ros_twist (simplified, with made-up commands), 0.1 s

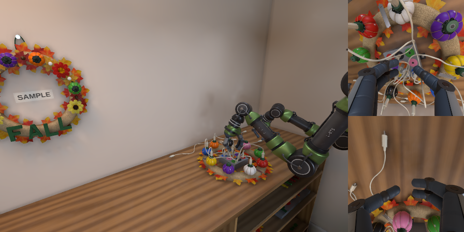R 568 -29 71, 3 0 -100, -100 -8 -3, 21, tips 0 -20 129, 12 19 130, -12 18 131. L 519 305 127, 2 -23 -97, 39 90 -20, 30, tips 0 24 145, 12 -23 147, -12 -22 147. Base. Camera -89 1071 630, 81 -50 -31, -53 -85 -3

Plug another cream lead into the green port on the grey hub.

right_twist: {linear: {x: 0.051, y: -0.101, z: 0.030}, angular: {x: 0.00, y: 0.00, z: -0.28}}
right_gripper: {position: 0.021}
right_thumb: {thumb_x: 0.000, thumb_y: 0.000, thumb_z: 0.000}
right_index: {index_x: 0.000, index_y: 0.000, index_z: 0.000}
right_middle: {middle_x: 0.000, middle_y: 0.000, middle_z: 0.000}
left_twist: {linear: {x: 0.042, y: -0.002, z: 0.205}, angular: {x: 0.22, y: -0.32, z: -0.26}}
left_gripper: {position: 0.030}
left_thumb: {thumb_x: 0.000, thumb_y: 0.000, thumb_z: 0.000}
left_index: {index_x: 0.000, index_y: 0.000, index_z: 0.000}
left_middle: {middle_x: 0.000, middle_y: 0.000, middle_z: 0.000}
cmd_vel: {linear: {x: 0.000, y: 0.000}, angular: {z: 0.00}}
